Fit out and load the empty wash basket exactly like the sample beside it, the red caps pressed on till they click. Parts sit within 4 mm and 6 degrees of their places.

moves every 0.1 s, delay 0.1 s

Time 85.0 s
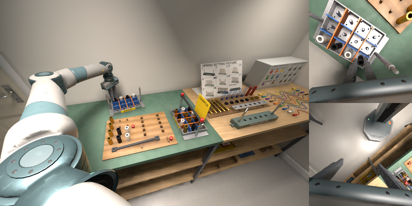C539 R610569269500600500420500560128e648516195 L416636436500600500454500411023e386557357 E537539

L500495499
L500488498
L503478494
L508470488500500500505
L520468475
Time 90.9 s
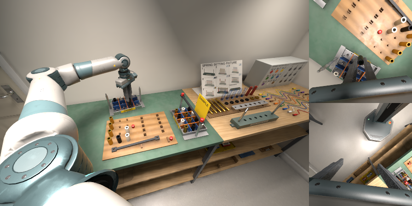C539 R610568269500600500420500560128e648516194 L453618415500600499454499411023e389553359 E537539

L510505558
L508507544
L505508530
L502506516
hold
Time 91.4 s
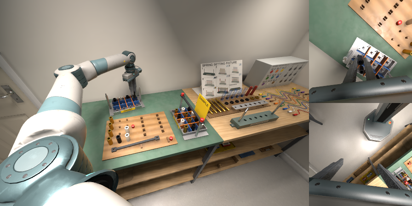C539 R610569269500600500420500560128e648516194 L457621437500600499454499411023e405554368 E537539

hold
hold
hold
L500504499
L500509499
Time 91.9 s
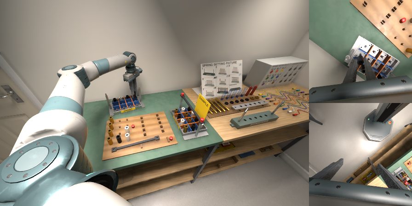C539 R610568269500600500420500560128e648516194 L457622439500600500454500411023e407555369 E537539

L500517499
L500521499
L500522498
L500520498e503505501
L500517498
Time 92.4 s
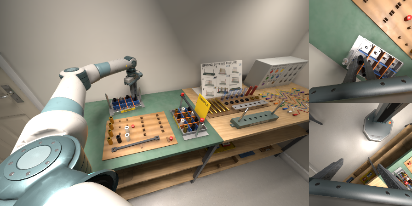C539 R610568269500600500420500560128e648516194 L457630439500600500454500411023e407557369 E537539

L500516498
L500513498
L500509499
L500504499
L500501499
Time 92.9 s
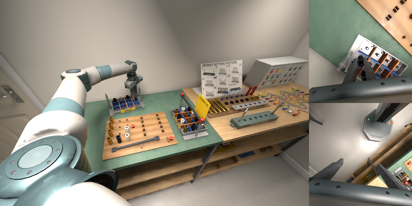C539 R610568269500600500420500560128e648516194 L457636439500600500454500411023e407559369 E537539

hold
hold
hold
L500500499500500500510
L500498499500500500509
L500495499
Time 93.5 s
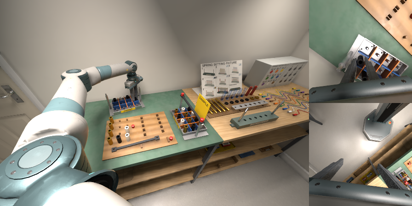C539 R610569269500600500420500560128e648516194 L457636439500600500454500411033e408559369 E537539

L500488497
L496478491
L491470483500500500506
L481469468
L473474453
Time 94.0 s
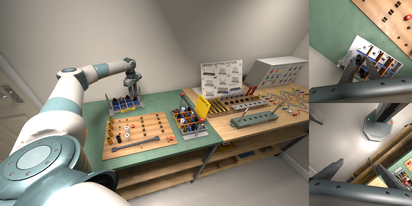C539 R610569269500600500420500560128e648516194 L455630436500600500454500411038e405557368 E537539

L466482442
L463489437
L462494435
L463497435
L463500434
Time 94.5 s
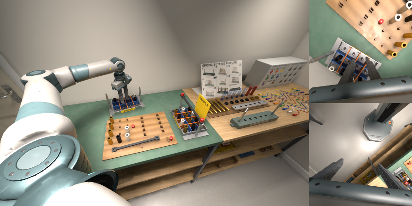C539 R610568269500600500420500560128e648516194 L442624413500600501454501411038e383554354 E537539

L463502434
L464504438
L468505444e465495455
L476507457e474497465
L484508470e483500477
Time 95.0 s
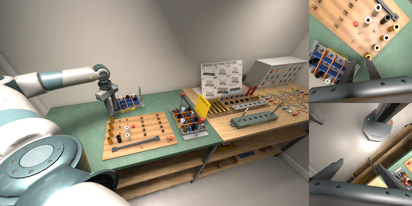C539 R611568269500600500420500560128e648516195 L427625389500600501454501411038e365551335 E537539

L492506484
L496504492
hold
hold
hold
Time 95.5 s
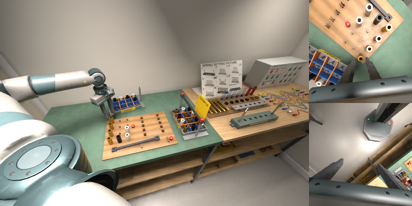C539 R611568269500600500420500560128e648516195 L424628384500600500454500411038e360551328 E537539

L500502498
L500506498
L500513498
L500518498
L500518498
L500515499
